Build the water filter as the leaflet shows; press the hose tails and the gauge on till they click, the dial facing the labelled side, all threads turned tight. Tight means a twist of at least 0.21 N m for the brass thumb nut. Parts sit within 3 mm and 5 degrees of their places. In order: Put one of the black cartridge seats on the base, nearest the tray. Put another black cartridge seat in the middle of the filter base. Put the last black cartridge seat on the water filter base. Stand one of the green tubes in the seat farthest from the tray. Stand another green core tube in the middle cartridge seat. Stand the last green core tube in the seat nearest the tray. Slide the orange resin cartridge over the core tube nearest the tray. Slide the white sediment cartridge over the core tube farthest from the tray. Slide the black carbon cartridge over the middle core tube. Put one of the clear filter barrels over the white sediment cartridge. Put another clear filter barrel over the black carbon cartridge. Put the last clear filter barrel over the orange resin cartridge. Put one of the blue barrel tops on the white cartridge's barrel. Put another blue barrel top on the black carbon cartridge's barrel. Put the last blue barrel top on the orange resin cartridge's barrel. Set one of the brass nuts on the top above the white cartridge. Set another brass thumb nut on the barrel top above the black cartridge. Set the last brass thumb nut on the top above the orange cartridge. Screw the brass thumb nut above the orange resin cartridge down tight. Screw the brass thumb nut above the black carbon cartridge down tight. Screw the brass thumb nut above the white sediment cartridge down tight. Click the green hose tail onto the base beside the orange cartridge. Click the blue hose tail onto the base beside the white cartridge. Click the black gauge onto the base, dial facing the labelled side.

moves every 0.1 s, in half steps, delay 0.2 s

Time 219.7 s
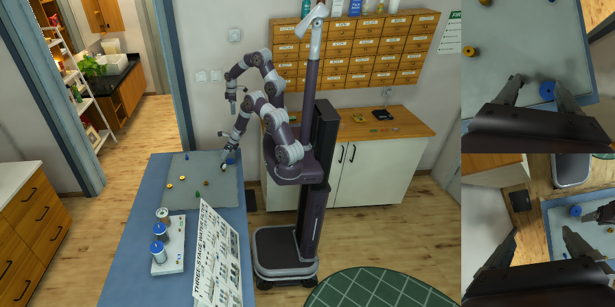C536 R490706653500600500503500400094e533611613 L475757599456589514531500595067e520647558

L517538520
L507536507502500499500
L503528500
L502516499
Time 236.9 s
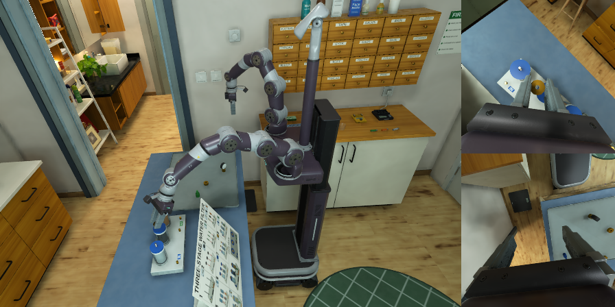C536 R490706653500600500503500400094e533611613 L403729436460585467436500577029e486650477

L501522453498492501500
L500526476
L500524493
L503514500
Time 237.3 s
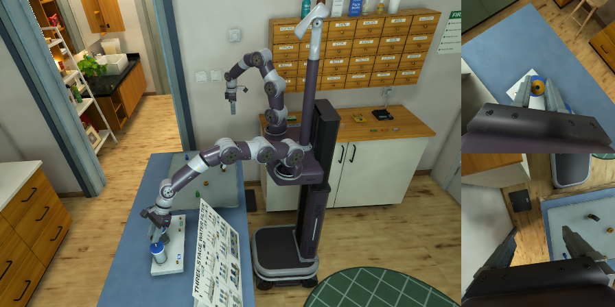C536 R489706653500600500503500400094e533611613 L403733425462585464432500573029e485658471

hold
hold
hold
hold
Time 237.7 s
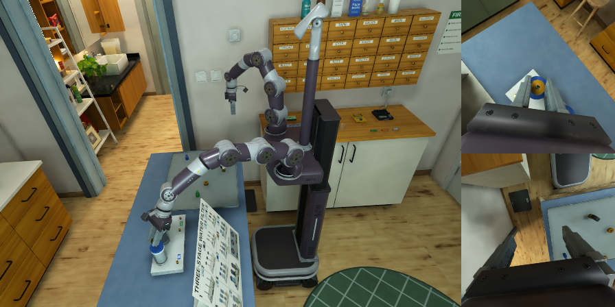C536 R489706653500600500503500400094e533611613 L403736425462585464432500573029e484659471

hold
L501498502
hold
L502496503
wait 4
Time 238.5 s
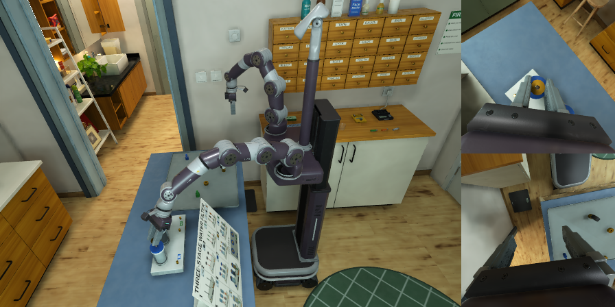C536 R489706653500600500503500400094e533611613 L403735425462585464432500573029e484659471

hold
hold
L501504502
L501512502
L501514502
L501512502
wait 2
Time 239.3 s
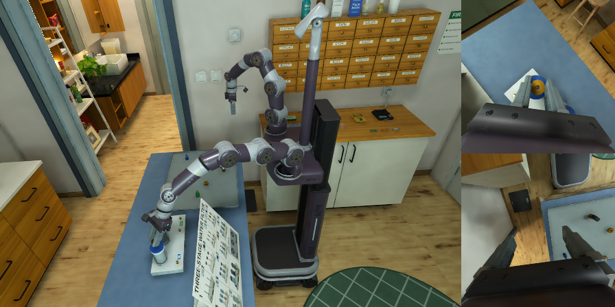C536 R489706653500600500503500400094e533611613 L402738425462585464432500573029e484661471

hold
L503498500
hold
hold
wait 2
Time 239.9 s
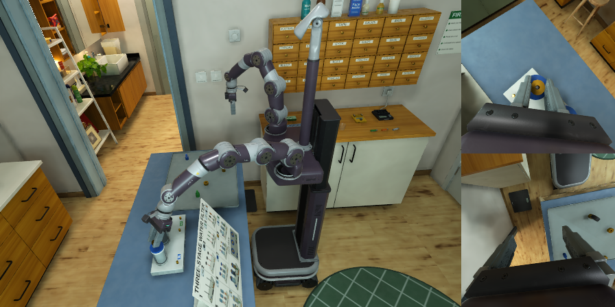C536 R490706653500600500503500400094e533611613 L402739426462585464432500573029e484661471

hold
hold
L503506500
L503514500
L503510500
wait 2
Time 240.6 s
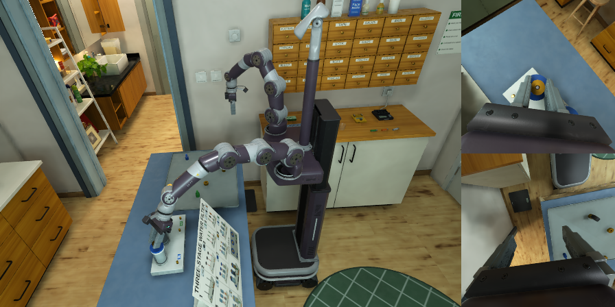C536 R490706653500600500503500400094e533611613 L403741426461585464432500573029e483662471

L503502500500500500510
L503502500500500500507
hold
hold
L504484502
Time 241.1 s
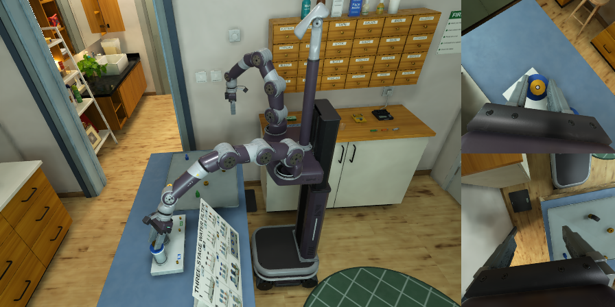C536 R489706653500600500503500400094e533611613 L403741426462585464432500573036e483663471

L503462505
L507452517500502500500
L513456532500504500500
L520474552500506500503
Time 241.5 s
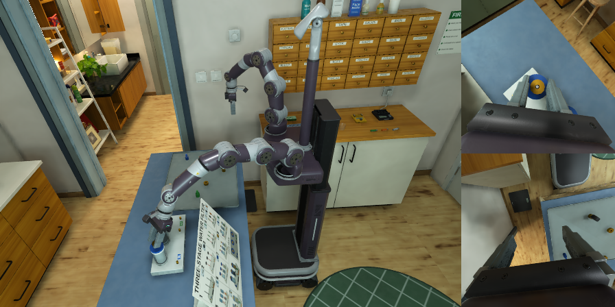C536 R489706653500600500503500400094e533611613 L403736426461585464432500573036e484658472

L526496575502508499500
L531512591502508499500
L533520597500510500500
L534522599500510500500
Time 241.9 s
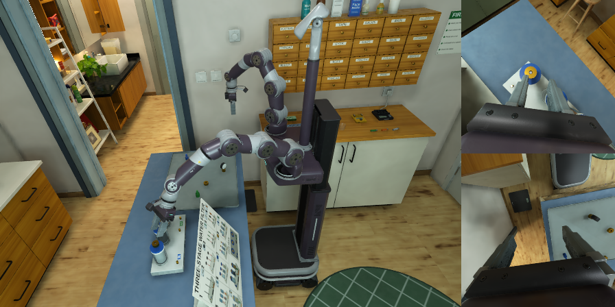C536 R490706653500600500503500400094e533611613 L407733439459585466436500577039e488647480

Re498502501 L535522600502512499500e505470545
L535522600502512499500
L536524602502512499500
L536524602502514499500
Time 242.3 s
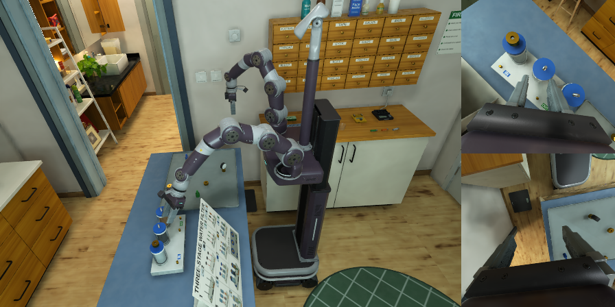C536 R489706653500600500503500400094e533611613 L414737461457585469442500582039e489640490

L535522600500516500500
L535522600500516500500
L536524602502516499500
L535524600502518499500
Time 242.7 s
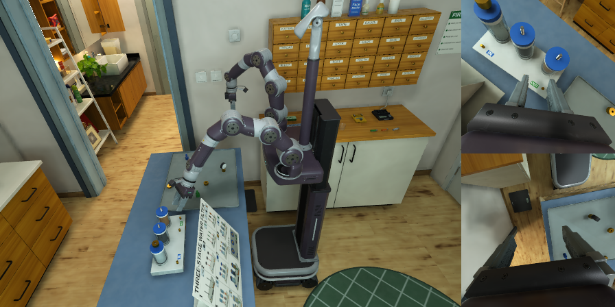C536 R490706653500600500503500400094e533611613 L420742482454585474451500587039e493640501

L535522600502518499500
L535522600503518500500
L534522599503518500500
L535522600502520499500
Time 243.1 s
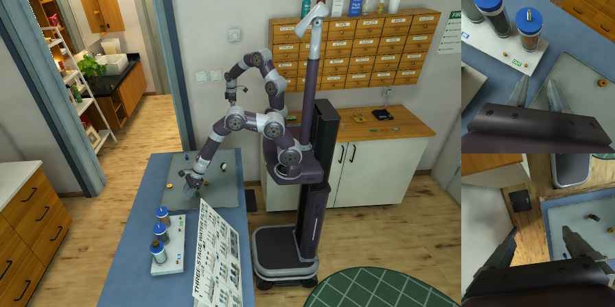C536 R489706653500600500503500400094e533611613 L428747505451585480463500593039e497642511

L533522602500520500500
L533522602500520500500
Re500502500 L533522602502520499500e510514552
L535522598502520499500e510514549
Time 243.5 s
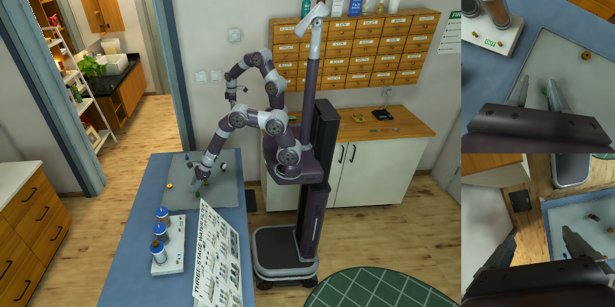C536 R490706653500600500503500400094e533611613 L435752526449585487476501597039e501645522

L534520592502520499500e511516546
L526524577503516500500
L519534558503512500500
L513540535502508499500
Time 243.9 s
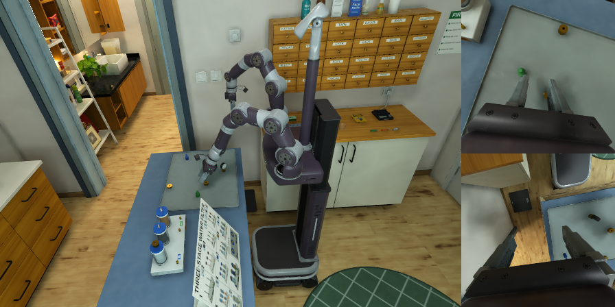C536 R489706653500600500503500400094e533612613 L441757547448585494490501600039e503649533

L506536515
L502524503501502502500
hold
hold
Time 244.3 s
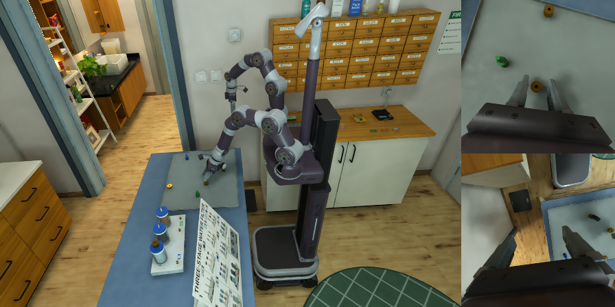C536 R489706653500600500503500400094e533612613 L443765554448585497494500600039e503656536

L502498499
hold
hold
hold
